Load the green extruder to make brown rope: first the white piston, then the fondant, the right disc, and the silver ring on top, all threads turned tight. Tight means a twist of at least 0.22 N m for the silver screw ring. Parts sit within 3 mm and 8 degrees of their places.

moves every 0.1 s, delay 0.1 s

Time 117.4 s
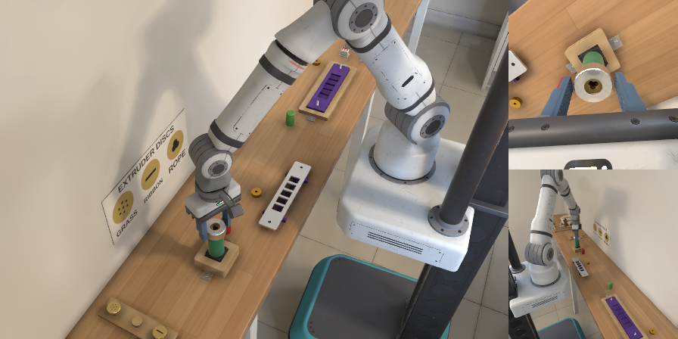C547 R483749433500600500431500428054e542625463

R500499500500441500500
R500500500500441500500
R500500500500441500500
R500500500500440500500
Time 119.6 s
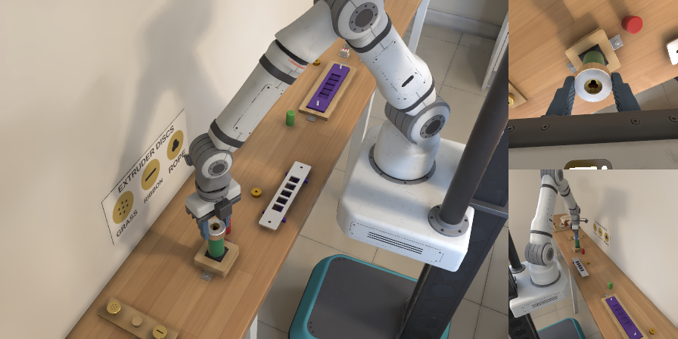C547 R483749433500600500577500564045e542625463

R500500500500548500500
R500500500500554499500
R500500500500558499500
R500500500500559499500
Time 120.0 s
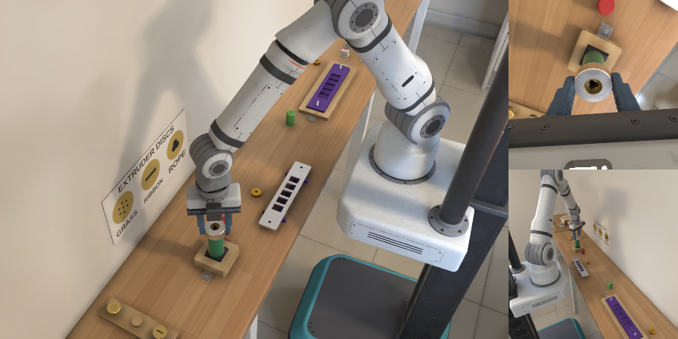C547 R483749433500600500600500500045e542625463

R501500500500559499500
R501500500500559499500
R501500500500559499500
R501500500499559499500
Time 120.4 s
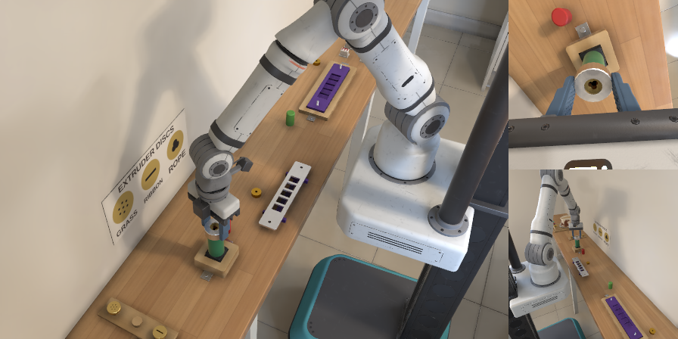C547 R483749433500600500567501425045e542625463

R501500500499559499500
R500500500499559499500
R500500499499559499500
R500500499499559500500
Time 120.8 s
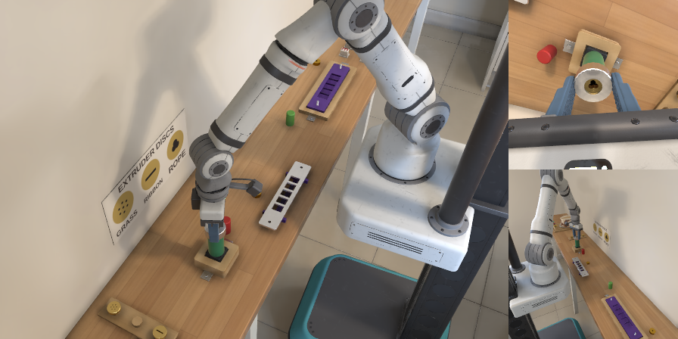C547 R483749433500600500489500401045e542625463

R500500499499559500500
R500500499499559500500
R500500499499559500500
R500500499499559500500
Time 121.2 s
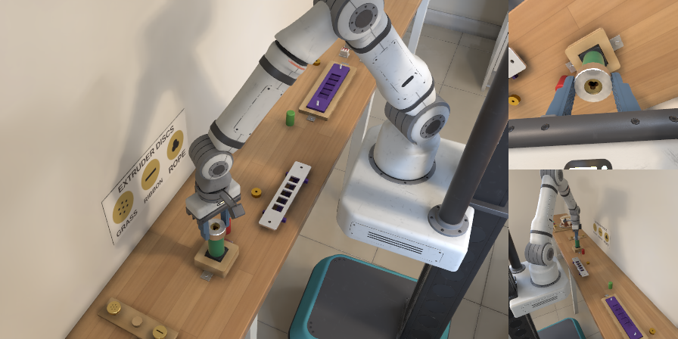C547 R483749433500600501419501441045e542625463

R500500499499559500500
R500500500499559500500
R500500500499559500500
R500500500500558501500
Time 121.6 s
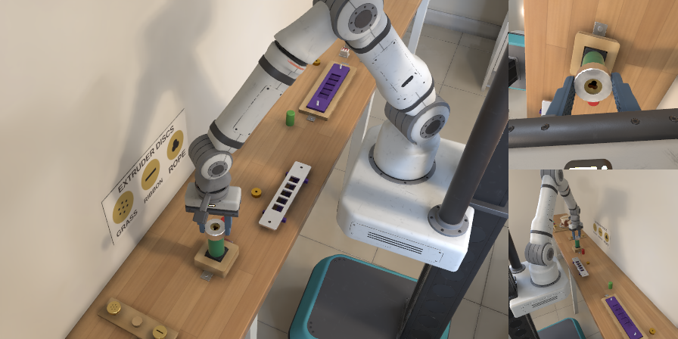C547 R483750433501600500402501521045e542625463

R500500500500552500500
R500500500500544500510
R500500500500528500509
R500500500500510500500
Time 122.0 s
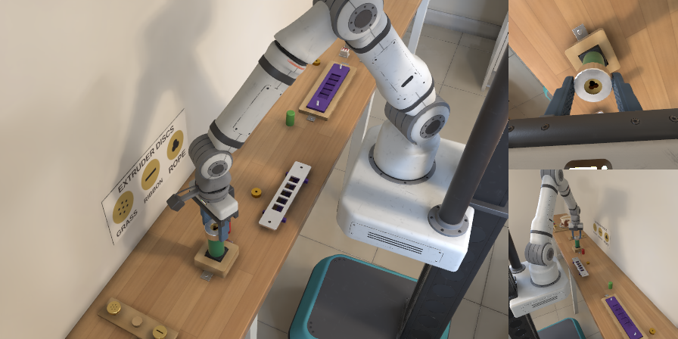C547 R483750433501600500438500578052e542625463

R500499500500487501500
R500499500500468501500
R500500500500453500500
R500500500500445500500
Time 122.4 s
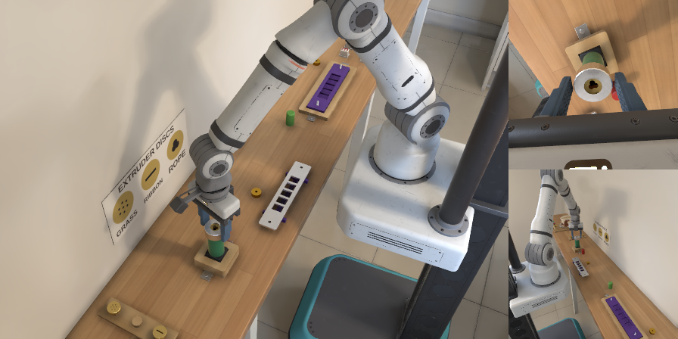C547 R483749433500600500426500567054e542625463

R500500500500441500500
R500499500500441500500
R500500500500441500500
R500500500500441501500
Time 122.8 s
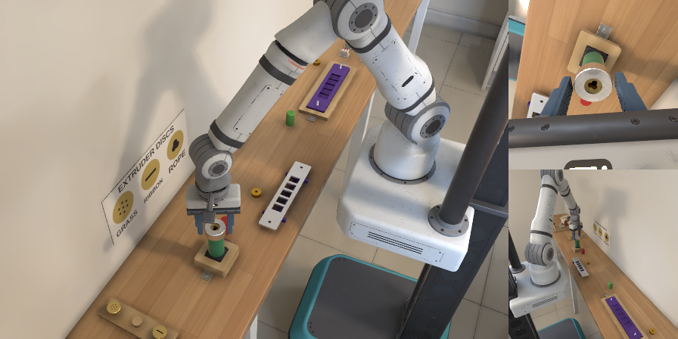C547 R483749433500600500402500483054e542625463

R500500500500440501500
R501499500500441500500
R500500500500441500500
R500500500500441500500
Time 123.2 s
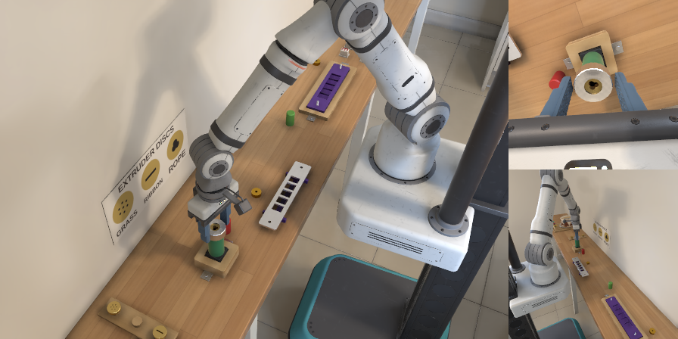C547 R483749433500600500439500421054e542625463

R500500500500441500500
R500500500500441500500
R500500500500441501500
R500500500500440501500
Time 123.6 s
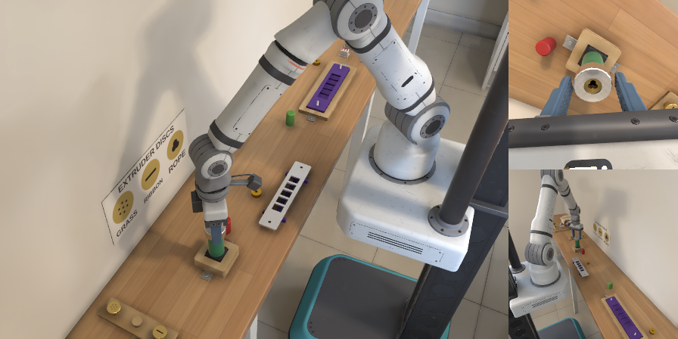C547 R483750433500600500528500404054e542625463

R500499500500440501500
R500500500501441500500
R500500501501441500500
R500500500500441500500
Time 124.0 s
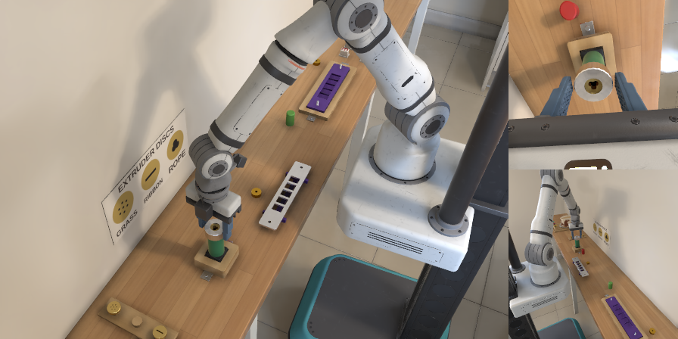C547 R483750433500600500590500457054e542625463

R500499500500441500500
R500500500500442501500
R500500500500447501500
R501500500500456500481
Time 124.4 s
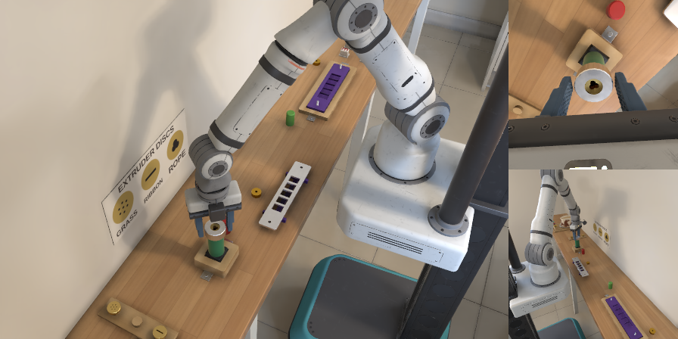C547 R483750433500600500593500538054e542625463

R501499500500474500500
R500500500500490500500
hold
hold
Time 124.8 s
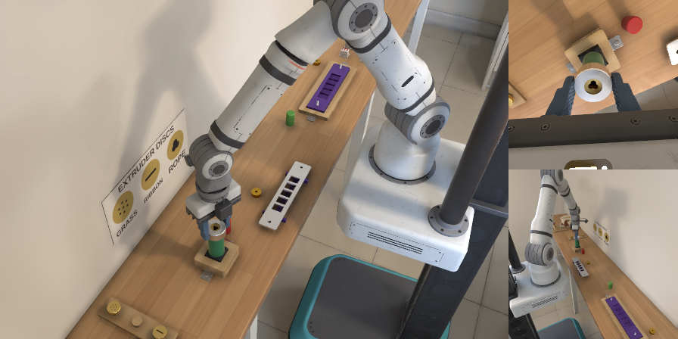C547 R483750433500600500576500565046e542625463

hold
R500500500500517500500
R500500500500535500500
R500500500500549500500
R500500500500557500500
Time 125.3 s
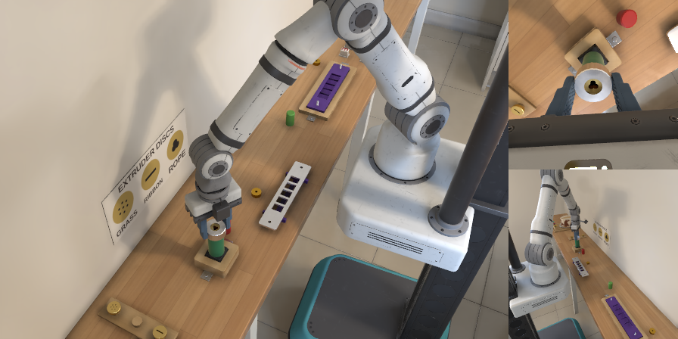C547 R483750433500600500589500546046e542625463

R500500500500561500500
R500500500500562500500
R500500500500562500500
R500500500500562500500
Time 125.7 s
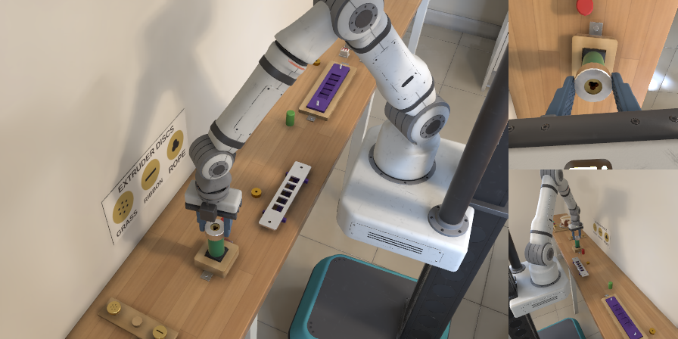C547 R483750433500600500594500465046e542625463

R500500500499562500500
R500500500499562500500
R500500500500562500500
R500500500500562499500
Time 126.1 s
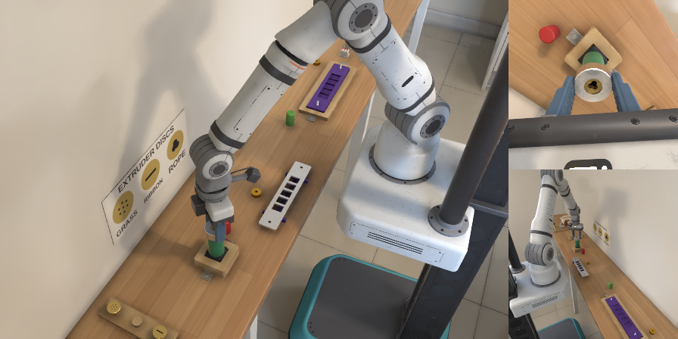C547 R483750433500600500533500406046e542625463

R500500500499562500500
R500500500499560500500
R500500500500551500500
R500500500500539500500
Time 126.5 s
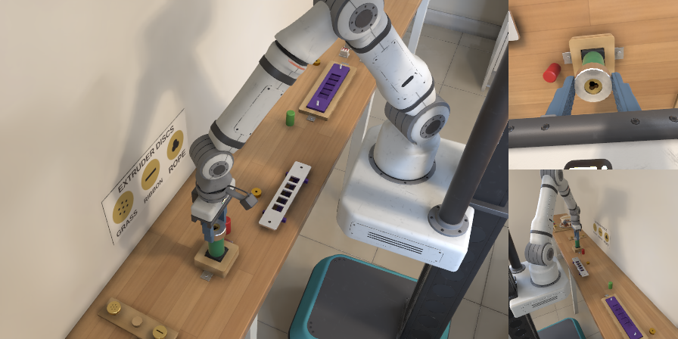C547 R483750433500600500449500414046e542625463

R500500500499527500500
R500500500499519500500
R500500500500516500500
R500500500500516500500
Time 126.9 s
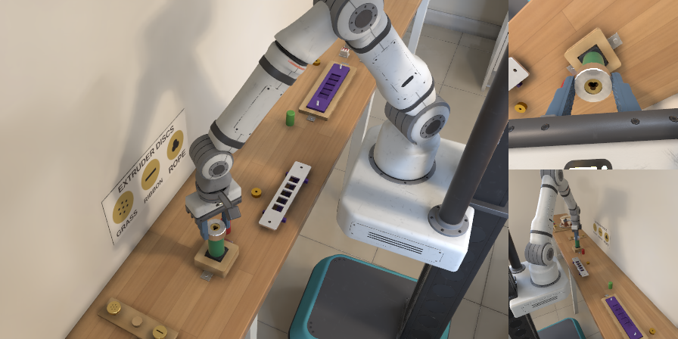C547 R483750433500600500417500444046e542625463

R500500500500516500500
R500500500500515500500
R500500500500515500500
R500500500500515500500
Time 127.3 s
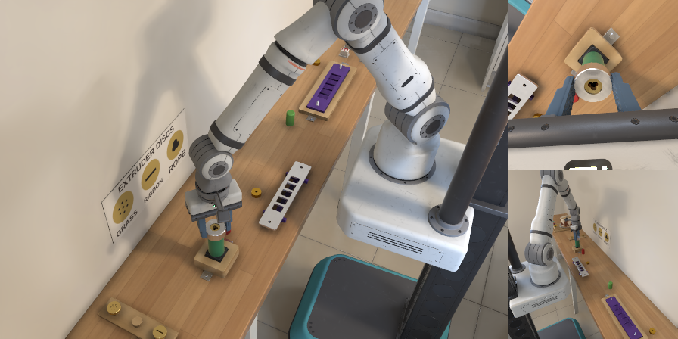C547 R483750433500600500407500463046e542625463

R500500500500515500500
R500500500500515500500
R500500500500516500500
R500500500500516500500
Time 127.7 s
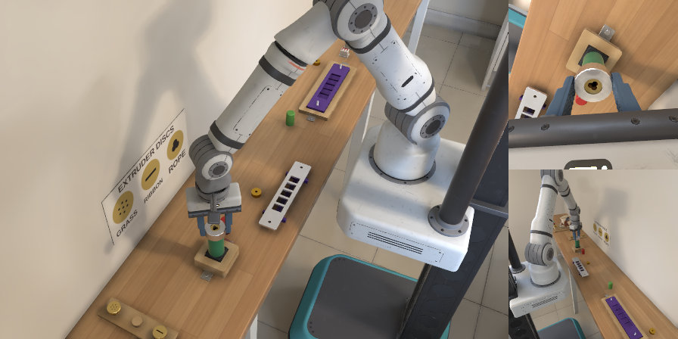C547 R483750433500600500401500484046e542625462

R500500500500516500500
R500500500500515500500
R500500500500512500500
R500500500500508500500
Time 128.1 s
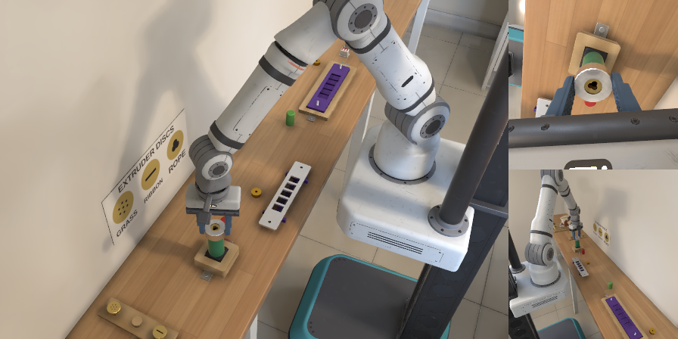C547 R483750433500600500400500506046e542625462

R500500500500506500500
R500500500500500500500
hold
hold
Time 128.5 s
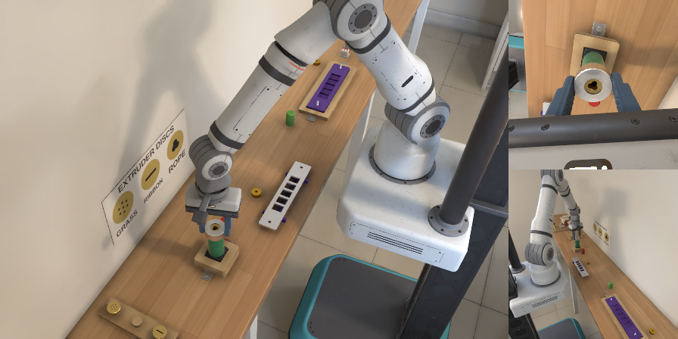C547 R483750433500600500401500512046e542625462

hold
hold
R500500500500500500514
hold
hold
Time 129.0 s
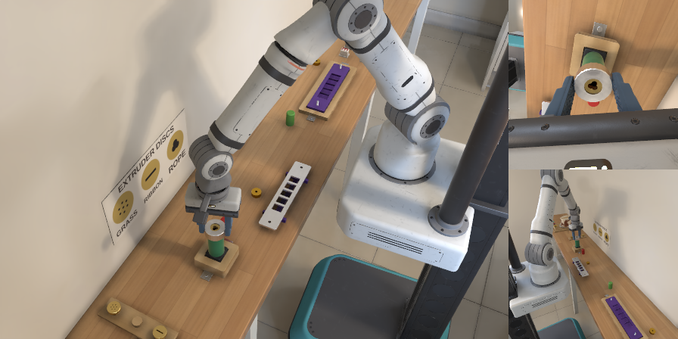C547 R483750433500600500401500511047e542625462

R500498500499501500500
R500493500
R500487500500499500500
R500478500
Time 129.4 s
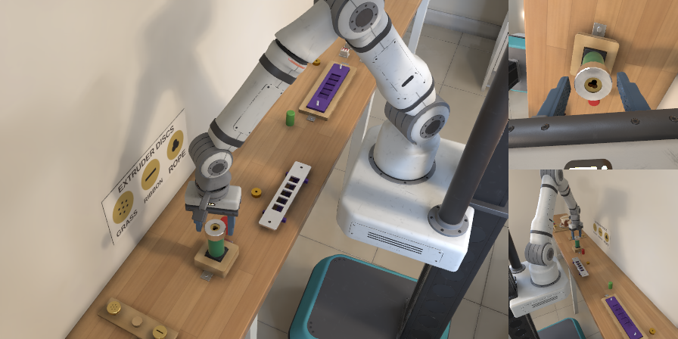C547 R483748433500600500401500512060e542625463

R501472500500500500500
R501468500
R501470501
R500476500
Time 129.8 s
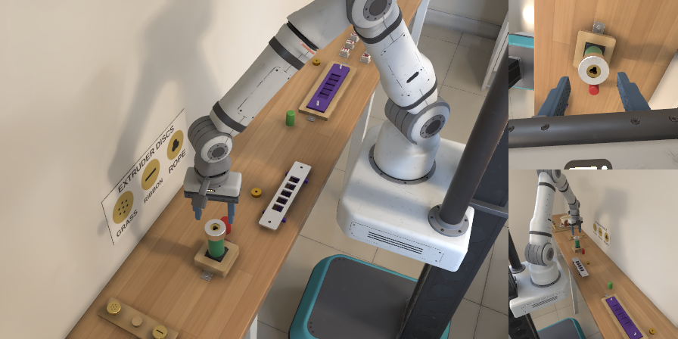C547 R483738433500600500401500512060e548621465

R500484500
R500492500
hold
R500500500
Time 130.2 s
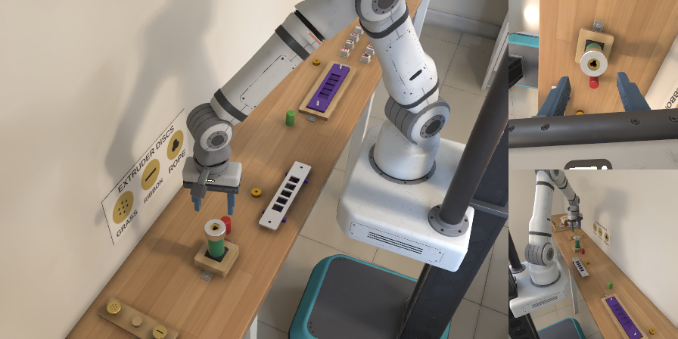C547 R483731433500600500401500512060e551618467

hold
hold
hold
hold
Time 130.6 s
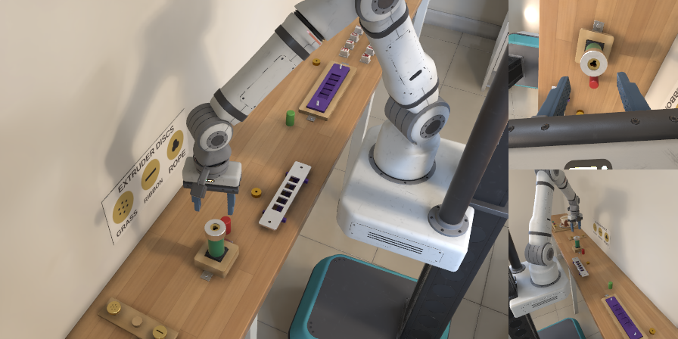C547 R483731433500600500401500512060e551618467

hold
hold
hold
hold
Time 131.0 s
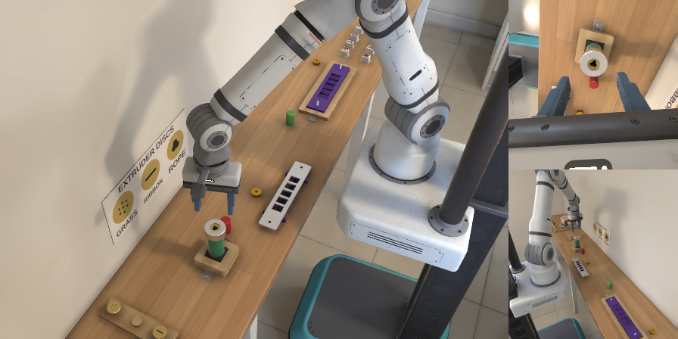C547 R483731433500600500401500512060e551618467

done
